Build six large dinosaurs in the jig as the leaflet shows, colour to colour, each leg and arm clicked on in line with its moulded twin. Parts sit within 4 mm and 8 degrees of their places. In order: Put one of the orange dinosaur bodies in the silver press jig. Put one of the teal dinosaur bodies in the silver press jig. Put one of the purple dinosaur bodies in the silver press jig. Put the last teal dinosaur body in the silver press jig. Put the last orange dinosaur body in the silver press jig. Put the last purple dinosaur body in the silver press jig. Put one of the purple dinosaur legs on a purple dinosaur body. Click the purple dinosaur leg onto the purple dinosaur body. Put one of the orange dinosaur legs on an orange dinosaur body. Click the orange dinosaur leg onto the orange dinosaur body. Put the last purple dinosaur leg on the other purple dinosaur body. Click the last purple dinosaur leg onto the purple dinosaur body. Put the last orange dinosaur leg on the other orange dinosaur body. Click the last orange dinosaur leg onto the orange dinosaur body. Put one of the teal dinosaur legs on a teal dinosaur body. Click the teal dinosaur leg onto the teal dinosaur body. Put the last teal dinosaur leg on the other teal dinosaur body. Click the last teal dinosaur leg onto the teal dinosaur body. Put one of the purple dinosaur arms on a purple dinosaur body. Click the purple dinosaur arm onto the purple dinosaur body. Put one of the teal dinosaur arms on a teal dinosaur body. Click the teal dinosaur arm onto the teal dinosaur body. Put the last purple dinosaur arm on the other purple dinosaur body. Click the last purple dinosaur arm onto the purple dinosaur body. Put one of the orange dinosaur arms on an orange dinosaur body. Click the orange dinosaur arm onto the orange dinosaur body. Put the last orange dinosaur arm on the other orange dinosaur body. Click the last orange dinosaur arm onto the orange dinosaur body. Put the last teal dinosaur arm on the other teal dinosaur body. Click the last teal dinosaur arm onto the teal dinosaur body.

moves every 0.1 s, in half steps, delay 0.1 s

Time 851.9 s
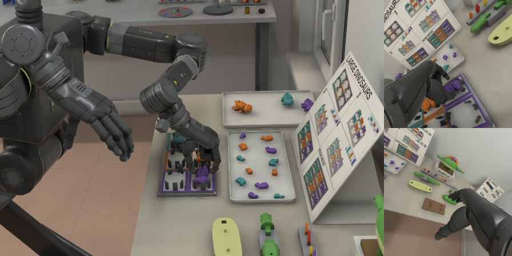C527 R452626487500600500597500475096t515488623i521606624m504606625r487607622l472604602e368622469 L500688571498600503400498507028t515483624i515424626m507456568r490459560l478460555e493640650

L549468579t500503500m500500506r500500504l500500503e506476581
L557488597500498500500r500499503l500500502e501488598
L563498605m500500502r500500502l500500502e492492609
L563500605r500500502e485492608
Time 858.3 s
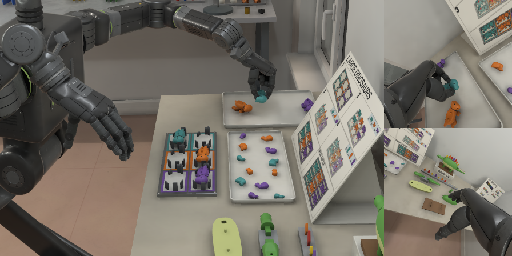C527 R452626487500600500597500475096t515488623i521606624m504606625r487607622l472604602e368622469 L542683660500600500400500503008t515471625i516442626m506455563r490458556l478458551e465630721

L409500420500504500500
L409500420
L409500420
L411498420499502503500e531504471
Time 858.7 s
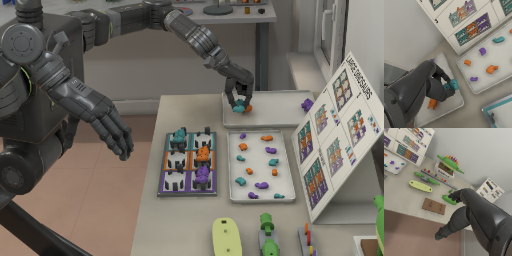C527 R451626487500600500597500475096t515488623i521606624m504606625r487607622l472604602e368622469 L526683646501600500400501504008t515471625i516442626m506455563r490458556l478458551e466632720

L411498420499504503500e537504461
L412498421e544508452
L413504425e549514443
L434512442501502502500
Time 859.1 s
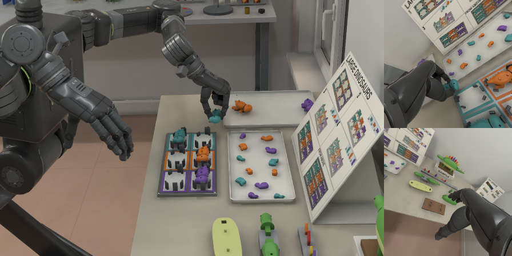C527 R451626487500600500597500475096t515488623i521606624m504606625r487607622l472604602e368622469 L506683628501600500400501506008t515471625i516442626m506455563r490458556l478458551e476634709

L457522463
L480520485
L492512497
Lt502487496m500500499r499499500
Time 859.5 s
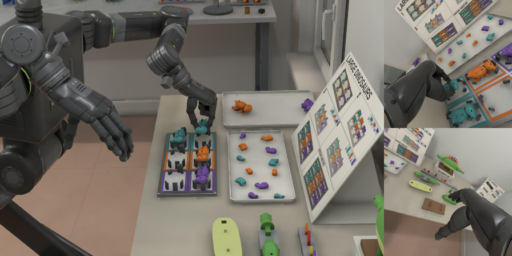C527 R451626487500600500597500475096t515488623i521606624m504606625r487607622l472604602e368622469 L500687623500600500400500506008t515471625i516442626m506455563r490458556l478458551e479637704

L501502502
hold
hold
hold
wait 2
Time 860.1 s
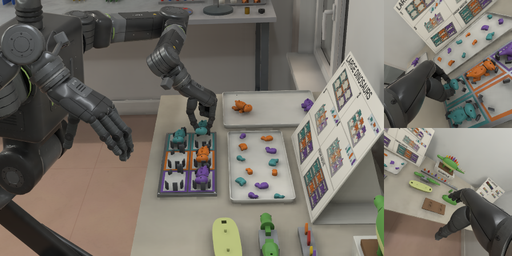C527 R451626487500600500597500475096t515488623i521606624m504606625r487607622l472604602e368622469 L501687623500600500400500507008t515471624i516442626m506455563r489457556l478458551e479637704

L501498502
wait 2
L503506501501498497500
L505514498503496497500
L504522498
L502522499
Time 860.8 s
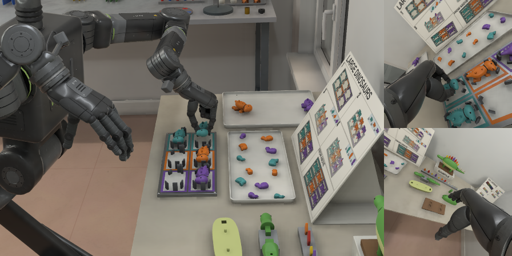C527 R451626487500600500597500475096t515488623i521606624m504606625r487607622l472604602e368622469 L501690623501600501400501505008t515471624i516442626m506455563r489457556l478458551e480638703

L501520502
L499516503
L499514503
L500510504
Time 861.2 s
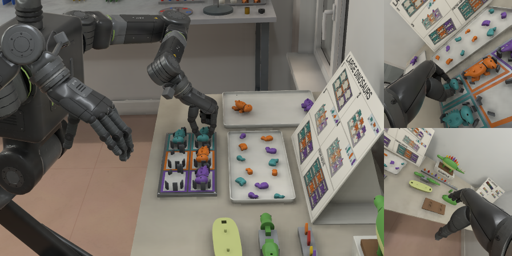C527 R451626487500600500597500475096t515488623i521606624m504606625r487607622l472604602e368622469 L501694623501600501400501505008t515471624i516442626m506455563r489457556l478458551e480640703

L501506502
hold
hold
hold
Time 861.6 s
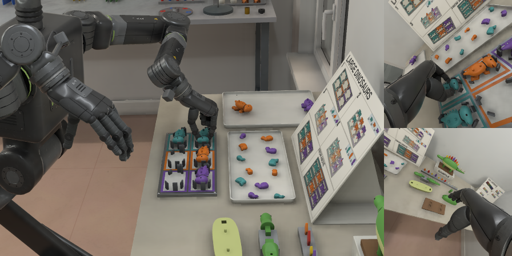C527 R451626487500600500597500475096t515488623i521606624m504606625r487607622l472604602e368622469 L501695623501600501400501505008t515471624i516442626m506455563r489457556l478458551e479641703

Lt501494499i501506498
L501500502t500501500i500501500
Li500499500
Lt500501500i500498500
L499498503t500502500i500498500
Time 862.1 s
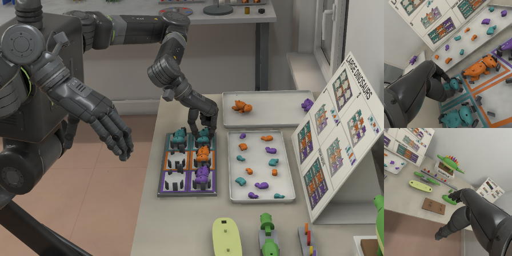C527 R451626487500600500597500475096t515488623i521606624m504606625r487607622l472604602e368622469 L501695623501600501400501505011t515473625i516441626m506455563r489457556l478458551e479641703

L499492503t500503500i499497500
L501474502t500508500i499488499m500501504r500501504l501502502
L502456505499498498500t500512500i499485499l500501502
L516448526500490500500t500513500i500484499m500501508r501503504l500501504
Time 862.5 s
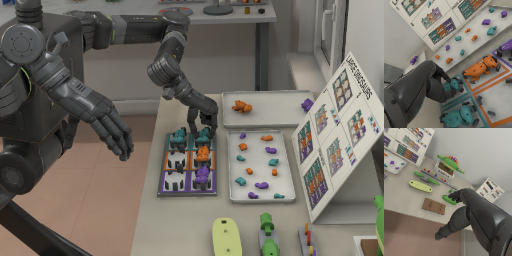C527 R451626487500600500597500475096t515488623i521606624m504606625r487607622l472604602e368622469 L502691623501600501400501505019t515479625i515433626m506456565r490458558l478459552e480639703

L533454553500480500500t500507500m500500506r500501505l500501503e483466534
L550472581500470500500t500502500m500500506r500501505l501502504e468470550
L560490598498464501500t500498500r500500504l501502503e457480555
L565498605498462501500m500500502l501501503
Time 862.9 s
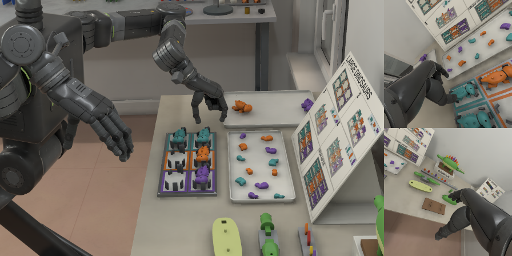C527 R451626487500600500597500475096t515488623i521606624m504606625r487607622l472604602e368622469 L509684634502600501401502489034t515488625i515420625m506456573r490460564l478461557e474634712

L566500606500462500500m500500501r500500501
L567498604500462500500r500500501
L567498604500462500500l500500501
L564500603498462501500
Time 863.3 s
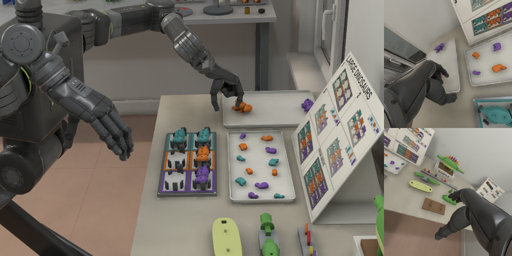C527 R451626487500600500597500475096t515488623i521606624m504606625r487607622l472604602e368622469 L522684656501600501407501463033t515486625i515420625m506456574r490460566l479461559e466632720

L563502601500462500500e483488516
L550510581500470500500e491494509
L535518554500478500500
L516518526
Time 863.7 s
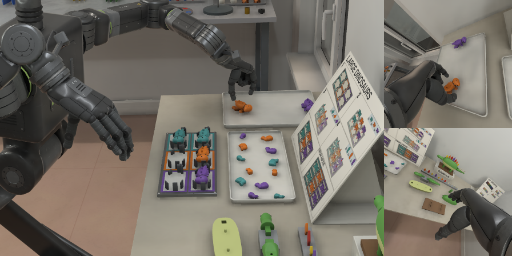C527 R451626487500600500597500475096t515488623i521606624m504606625r487607622l472604602e368622469 L533685674500600500418500443033t515486625i515420625m506456574r490460566l479461559e464632722

L506510508
hold
hold
L497500499
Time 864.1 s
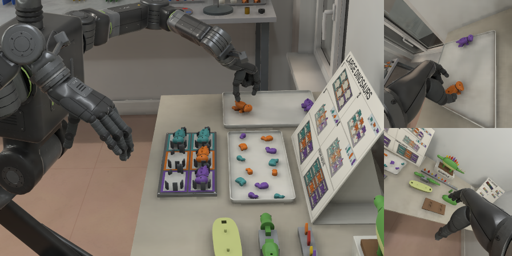C527 R451626487500600500597500475096t515488623i521606624m504606625r487607622l472604602e368622469 L535687676500600500420500440033t515486625i515420625m506456574r490460566l479461559e464632722

hold
hold
hold
L500508500t500497500i500502500
L501518497t500495500i500505500
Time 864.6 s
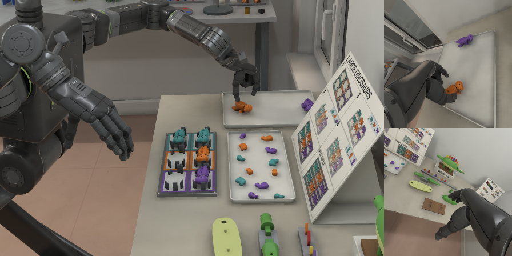C527 R451626487500600500597500475096t515488623i521606624m504606625r487607622l472604602e368622469 L535688676500600500420500440033t515486625i515420625m506456574r490460566l479461559e464632722

L500528496
L499530498t500495500i500505500
L499526498t500495500i500504500
L500520500i500504500
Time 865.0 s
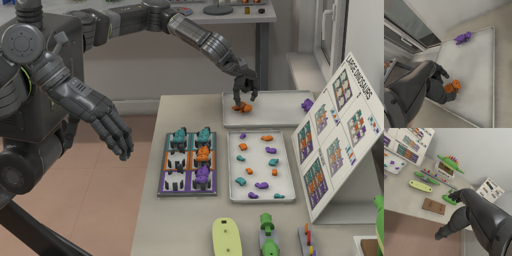C527 R452626487500600500597500475096t515488623i521606624m504606625r487607622l472604602e368622469 L535693675500600500420500440024t515480625i515426625m506456574r490460566l479461559e464634721

L500514500t500495499i500504500
L499508503t500495500i500504500
L500502500i500504500
Lt500497500i500504500
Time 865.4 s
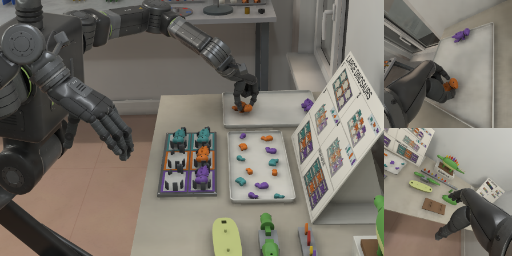C527 R451626487500600500597500475096t515488623i521606624m504606625r487607622l472604602e368622469 L535696675500600500420500440016t515474624i515431625m506456574r490460566l479461559e464635721

Lt500495500i500504500
Li500504500
Lt500496500i500504500
Lt500495500i500504500
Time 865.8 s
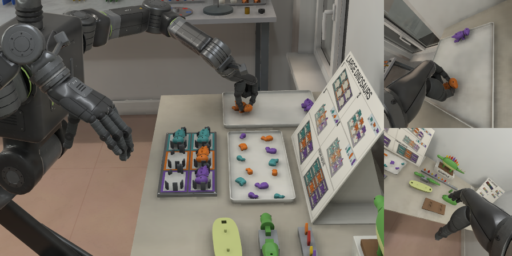C527 R451626487500600500597500475096t515488623i521606624m504606625r487607622l472604602e368622469 L535696675500600500420500440009t515470625i515435625m506456574r490460566l479461559e464635721

Lt499500500i500502500
Lt500496499i500504499r500500499
Lt501494498i501506498m500500497r500500497l501499498
L501494502t501493498
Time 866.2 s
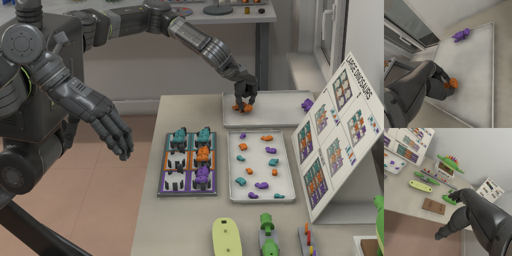C527 R451626487500600500597500475096t515488623i521606624m504606625r487607622l472604602e368622469 L535696675500600500420500440007t515469625i515437625m506456574r490460566l479461559e464635721

L501480502t501492498i501507498m500500497r500500497l501500497
L497462499m500500497r500500497l500500498
L490442487499502498500m500500497r500500497l500500498
L481432471500508500500t500492498i501507498m500500497r500500497l500500498
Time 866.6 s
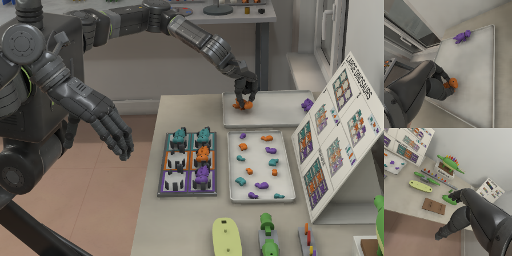C527 R452626487500600500597500475096t515488623i521606624m504606625r487607622l472604602e368622469 L534691675500600500420500440006t515468624i515437625m507456570r490460562l479461556e464633721

L462450440500516500500i501508498m500500497r500500497l500499498e510484493
L444478415500522500500m500500497l500499498e520494482
L433498401500526500500t501490497i501509497m500500497r500499498l500499498e525504478
L431500400500526500500t501489497i501510497m500500497l500499498e531510471
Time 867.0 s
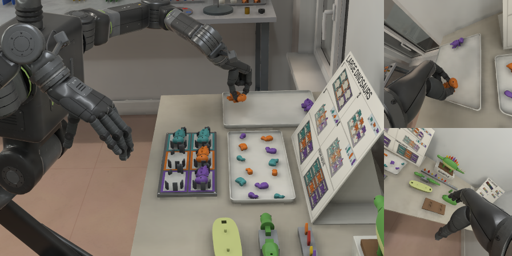C527 R451626487500600500597500475096t515488623i521606624m504606625r487607622l472604602e368622469 L526683662501600500413501450006t515468624i515438625m507456566r490460559l479460553e467632719

L431500400501526502500t502488496i502511497m500499498r500499498e538508463
L433500401501526502500r500499499l500499499e545510453
L433498401500526500500t501488497m500499499l500499499e548512445
L433498401498526501500t501489497r499499499e549514438
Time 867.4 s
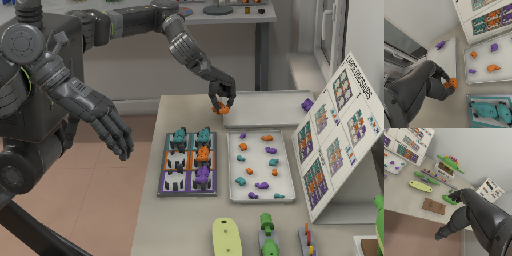C527 R451626487500600500597500475096t515488623i521606624m504606625r487607622l472604602e368622469 L514683644501600500406501465006t516467624i516437625m507455563r490459557l478459552e473633713

L432498399498528501500e550514427
L434500403501526502500e551514418
L434500403501526502500e548510408
L431500402499526503500e549486399
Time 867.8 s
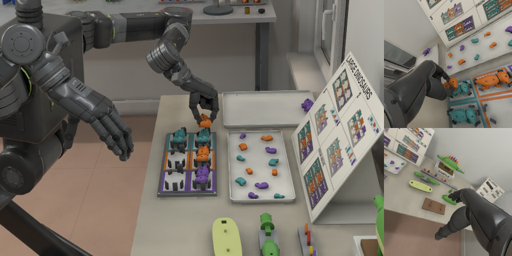C527 R451626487500600500597500475096t515488623i521606624m504606625r487607622l472604602e368622469 L498683621501600500401501485006t515467624i516438625m507455563r490458556l478458551e486637693

L431498402498528501500e545458392
L436500408500526500500e537446389
L450510428500520500500e524466408
L467522456498512501500
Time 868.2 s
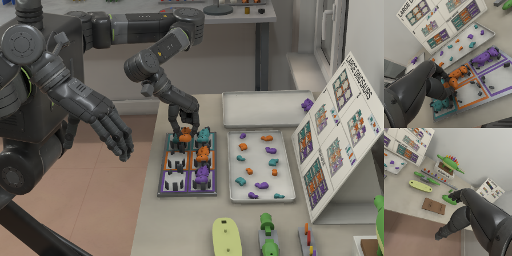C527 R452626487500600500597500475096t515488623i521606624m504606625r487607622l472604602e368622469 L487683603501600500400501501006t515467624i516438625m507455563r490458556l478458551e493630676

L485520481498506501500
L496510495
L501504502
hold
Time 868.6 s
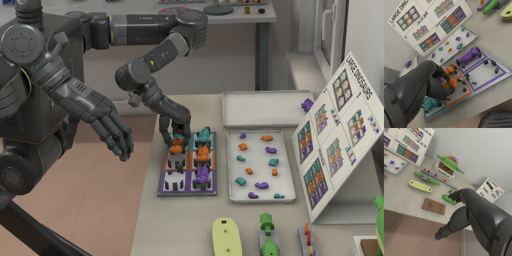C527 R452626487500600500597500475096t515488623i521606624m504606625r487607622l472604602e368622469 L482687597500600500400500507006t515467624i516438625m507455563r490458556l478458551e494631668

hold
hold
hold
L497506497507498497500e504492474
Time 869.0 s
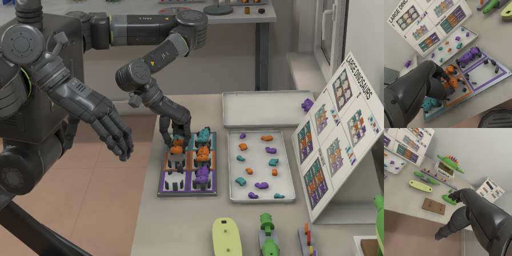C527 R451626487500600500597500475096t515488623i521606624m504606625r487607622l472604602e368622469 L482687597500600500400500507006t515467624i516438625m507455563r490458556l478458551e494631669

L493514494513498494500e505488452
L495518494e503488457
L497520499504500498500e502494479
L500518504e499500494
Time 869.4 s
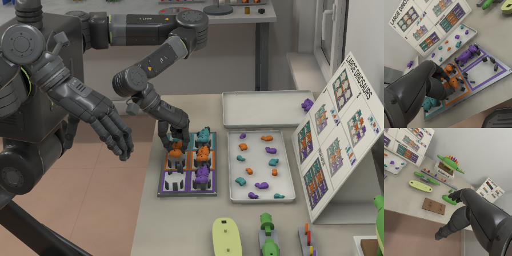C527 R451626487500600500597500475096t515488623i521606624m504606625r487607622l472604602e368622469 L482690596503600506400502506006t515467624i516438625m507455563r490458556l478458551e495629662

L501516506e499506498
L500514504e499508498
L499510503
L501504502
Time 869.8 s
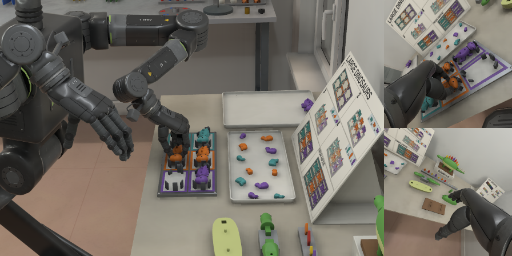C527 R452626487500600500597500475096t515488623i521606624m504606625r487607622l472604602e368622469 L482694597503600506400502506006t515467624i516438625m507455563r490458556l478458551e495630662

hold
hold
hold
L499500503t501494498i501506498
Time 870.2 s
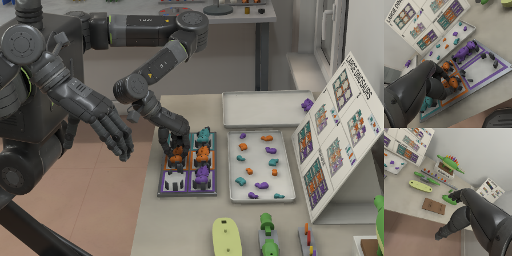C527 R451626487500600500597500475096t515488623i521606624m504606625r487607622l472604602e368622469 L482694597503600506400502506006t515467624i516438625m507455563r490458556l478458551e495630662

Lt499500500i500501500
Lt500501500i500499500
Lt500502500i500498500
L501498502t500502500i500498500
